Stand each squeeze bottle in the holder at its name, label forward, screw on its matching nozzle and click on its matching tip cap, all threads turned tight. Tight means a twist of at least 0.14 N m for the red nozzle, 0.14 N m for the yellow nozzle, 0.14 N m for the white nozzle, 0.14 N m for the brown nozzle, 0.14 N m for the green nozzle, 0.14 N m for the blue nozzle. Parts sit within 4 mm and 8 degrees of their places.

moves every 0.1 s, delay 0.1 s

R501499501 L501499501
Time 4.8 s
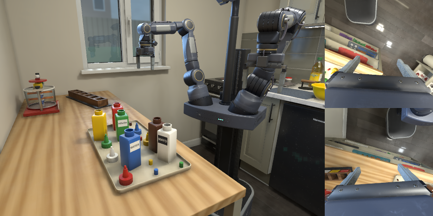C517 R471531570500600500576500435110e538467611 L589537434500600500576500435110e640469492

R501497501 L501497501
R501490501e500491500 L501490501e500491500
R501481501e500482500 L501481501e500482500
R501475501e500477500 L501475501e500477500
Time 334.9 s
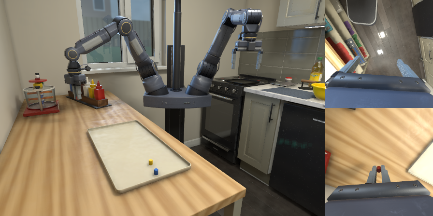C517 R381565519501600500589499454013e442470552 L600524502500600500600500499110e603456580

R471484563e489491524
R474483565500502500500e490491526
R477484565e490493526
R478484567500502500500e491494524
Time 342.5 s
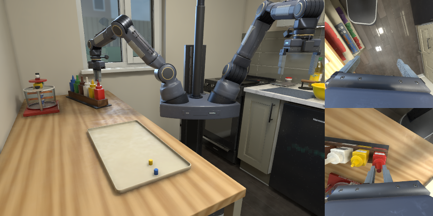C517 R391553587500600500586500449021e446472536 L629524450500600500600500499110e631456528

R501488501
R501487500
R501491500
R501495501
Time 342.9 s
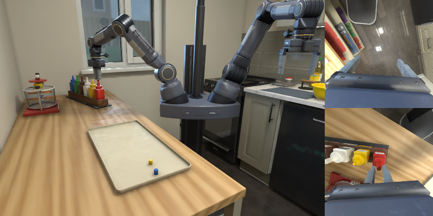C517 R391550587500600500586500449021e447471536 L629524450500600500600500499110e631456528

hold
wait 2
R501499500500500500479
hold
hold
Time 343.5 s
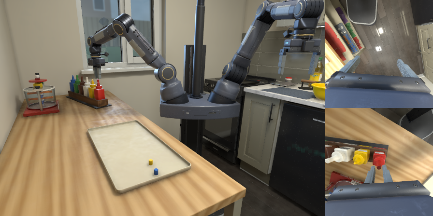C517 R391549587500600500586500449021e447471536 L629524450500600500600500499110e631456528

hold
hold
hold
R500501501
R500503501
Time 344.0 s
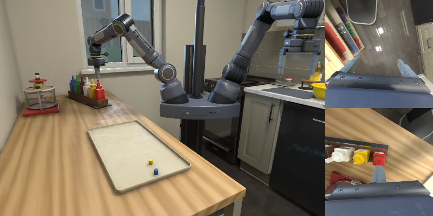C517 R391549587500600500586500449000e447470536 L629524450500600500600500499110e631456528

R501505501
R501505501
R501506500
R501508500
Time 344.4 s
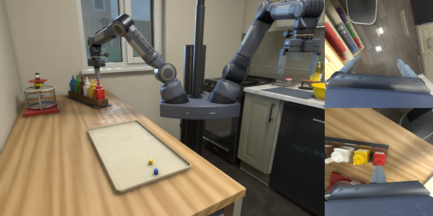C517 R391550587500600500586500449000e447471536 L629524450500600500600500499110e631456528

R501511500
R501513500
R501515500
R500517500
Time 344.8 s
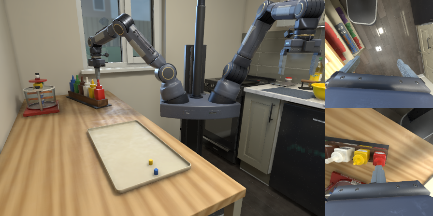C517 R391550587499600500586501449000e447471536 L629524450500600500600500499110e631456528

R500519500
R500501500
hold
hold
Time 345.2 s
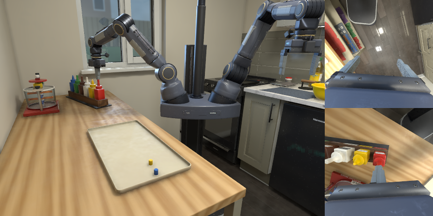C517 R391550587498600500586502449000e447471536 L630525450500600500600500499110e631456528

R501501501500500500500
hold
hold
R501497500500500499500
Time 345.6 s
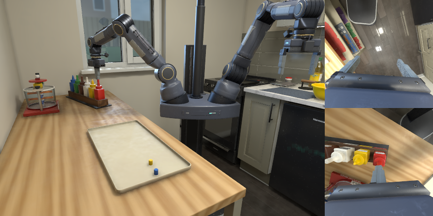C517 R391550587499600500586501449000e447471536 L629524450500600500600500499110e631456528

R502493500
R501493500
hold
hold
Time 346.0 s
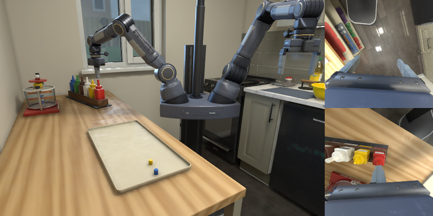C517 R391548587500600500586500449000e447470536 L629524450500600500600500499110e631456528

hold
R501494497500500501530
R503490490
R507491473
R510497456
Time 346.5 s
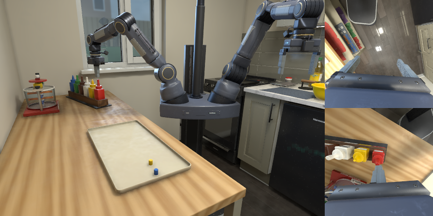C517 R391546584499600500586501449003e449469536 L629524450500600500600500499110e631456528

R513504441
R514509435
R515512431
R516512431
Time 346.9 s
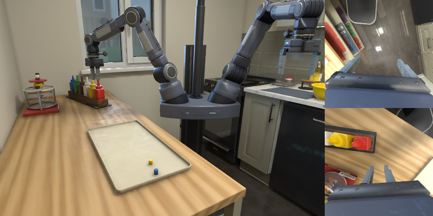C517 R396548559499600501586501449030e463460535 L629524450500600500600500499110e631456528

R517512432
R520512431
R522512433
R524512435
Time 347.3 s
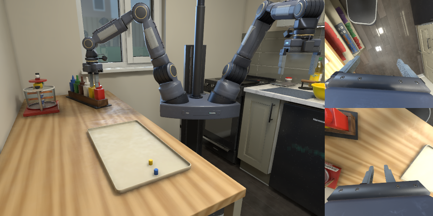C517 R402553531499600501586501449030e470456539 L629524450500600500600500499110e631456528

R526513435
R527513435
R529512436e500503476
R530512438e502504471
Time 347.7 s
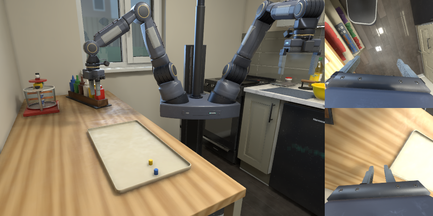C517 R412559503499600501586501449030e470456535 L629524450500600500600500499110e631456528

R533512439
R535512439
R537512441
R540512441
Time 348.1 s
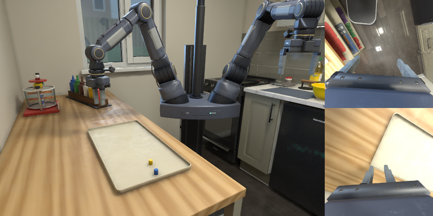C517 R425564477499600501586501449030e471459522 L629524450500600500600500499110e631456528

R540512444
R541512444
R544512444
R545512446
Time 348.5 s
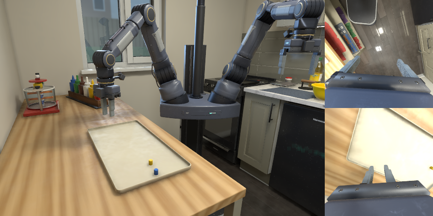C517 R439569456499600501586501449030e476463507 L629524450500600500600500499110e631456528

R546512449
R548512450e526519465
R550511451e528521466
R552512451e528524467
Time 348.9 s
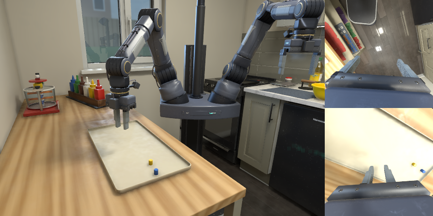C517 R460574431499600501586501449030e484470492 L629524450500600500600500499110e631456528

R549511455e525525471
R546511458e524527473
R538511465e520525477
R529512474e515523481
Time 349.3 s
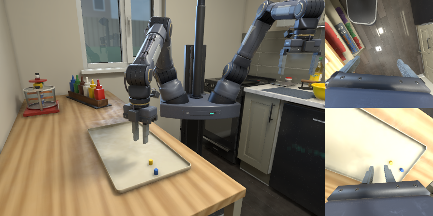C517 R480579412499600501586501449030e495480479 L629524450500600500600500499110e631456528

R517510485e509516488
R509509492e505512492
R503505497
hold
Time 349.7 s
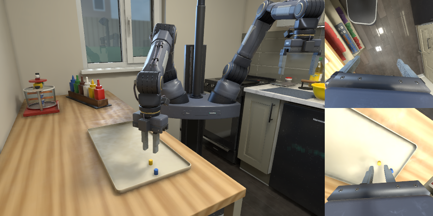C517 R487584406499600501586501449030e500487474 L629524450500600500600500499110e631456528

hold
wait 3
R498499502
hold
hold
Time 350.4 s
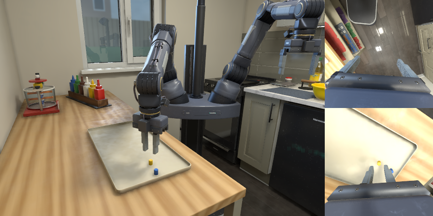C517 R486584406499600500586501449030e500487473 L629524450500600500600500499110e631456528

hold
R500505501
R500512501
R500521501
R500525500
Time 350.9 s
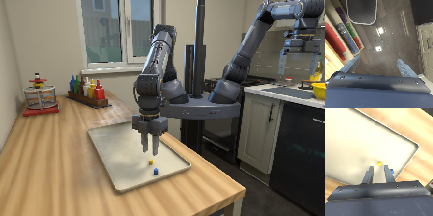C517 R486586406499600500586501449030e499488473 L629524450500600500600500499110e631456528

R500521500
R500514501
R500506501
hold
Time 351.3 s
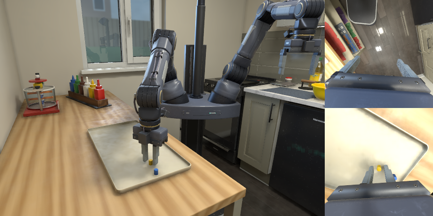C517 R486595405499600500586501449030e499493470 L629524450500600500600500499110e631456528

hold
hold
R500499501499500500470
hold
hold
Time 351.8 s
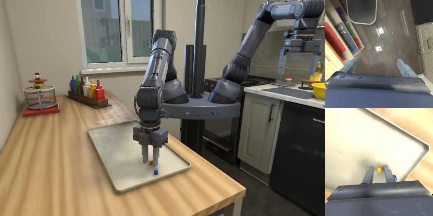C517 R486595405499600500586500449030e499493470 L629524450500600500600500499110e631456528

hold
hold
hold
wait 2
R498493502500500499500
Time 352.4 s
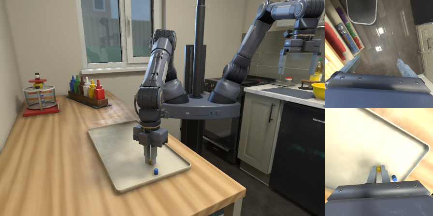C517 R486595405499600499586500449013e499493470 L629524450500600500600500499110e631456528

R495486504
R483478511
R470475519
R454478527
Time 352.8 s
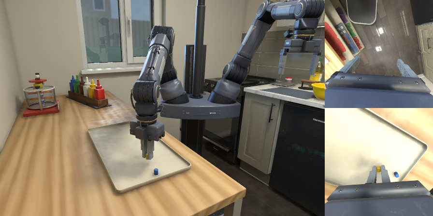C517 R484591407500600499586500449013e497489472 L629524450500600500600500499110e631456528

R445483533
R442487535
R440487536
R442488536
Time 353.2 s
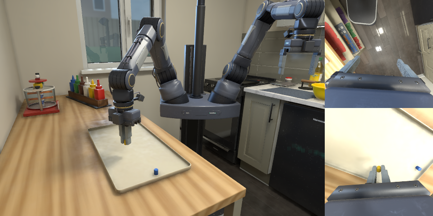C517 R463583420500600499586499449013e486480481 L629524450500600500600500499110e631456528

R441487538
R443486540
R447487541
R448487545e481491522
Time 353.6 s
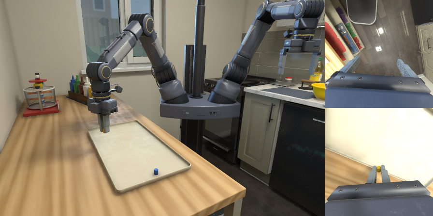C517 R437578437501600499586499449013e474475490 L629524450500600500600500499110e631456528

R452487547
R453486550
R454486552
R456486551
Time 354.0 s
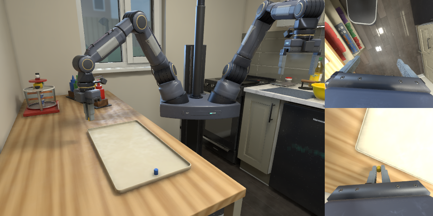C517 R418572457501600499586499449013e467471500 L629524450500600500600500499110e631456528

R457485553
R460486554
R463486556
R466486559
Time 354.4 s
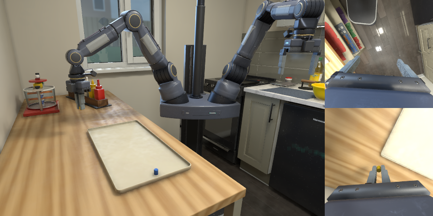C517 R401567479501600499586499449013e460469511 L629524450500600500600500499110e631456528

R469486562
R473486562
R475486563 L501500501
R477486564
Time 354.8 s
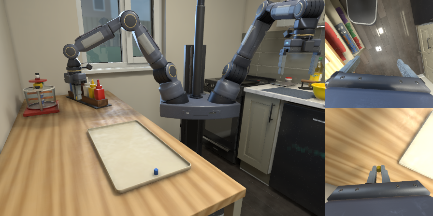C517 R390562501501600499586499449013e456467520 L629524450500600500600500499110e631456528

R479486564
R481486566
R483486567
R487487566
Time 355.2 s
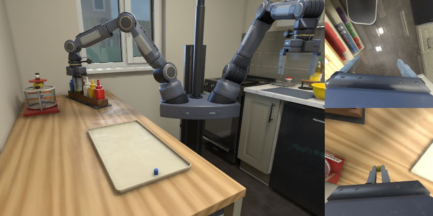C517 R380556531501600499586499449013e453467527 L629524450500600500600500499110e631456528

R490487567
R494487568
R496488568
R498488569
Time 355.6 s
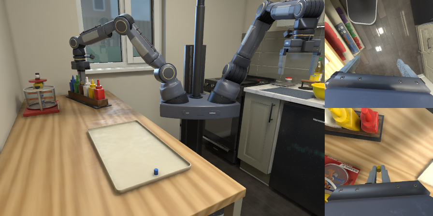C517 R377551558501600499586499449013e448470534 L629524450500600500600500499110e631456528

R499488568
R499488566
R499490559
R499494550
